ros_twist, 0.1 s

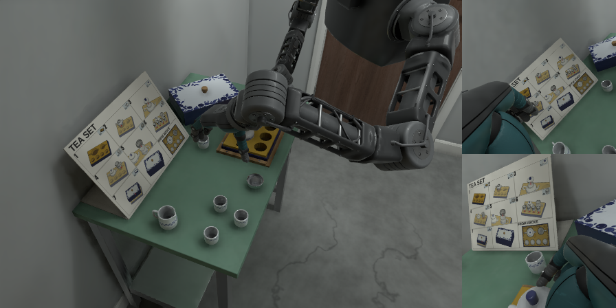R 365 -113 89, 47 64 -60, 80 -60 0, 29, tips 15 16 124, 15 75 126, 6 45 64, -10 42 56. L 601 275 415, -1 -4 -100, -45 89 -3, 96, tips 15 12 123, 21 -106 124, 4 -106 125, -13 -107 122. Base. Camera 810 802 970, -27 -64 -72, -92 40 0

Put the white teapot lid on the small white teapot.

right_twist: {linear: {x: 0.004, y: 0.000, z: -0.035}, angular: {x: 0.00, y: 0.00, z: 0.00}}
right_gripper: {position: 0.014}
right_thumb: {thumb_x: 0.000, thumb_y: 0.000, thumb_z: 0.000}
right_index: {index_x: 0.000, index_y: 0.000, index_z: 0.000}
right_middle: {middle_x: 0.000, middle_y: 0.000, middle_z: 0.000}
right_ring: {ring_x: 0.000, ring_y: 0.000, ring_z: 0.000}
left_twist: {linear: {x: 0.000, y: 0.000, z: 0.000}, angular: {x: 0.00, y: 0.00, z: 0.00}}
left_gripper: {position: 0.096}
left_thumb: {thumb_x: 0.000, thumb_y: 0.000, thumb_z: 0.000}
left_index: {index_x: 0.000, index_y: 0.000, index_z: 0.000}
left_middle: {middle_x: 0.000, middle_y: 0.000, middle_z: 0.000}
left_ring: {ring_x: 0.000, ring_y: 0.000, ring_z: 0.000}
cmd_vel: {linear: {x: 0.000, y: 0.000}, angular: {z: 0.00}}
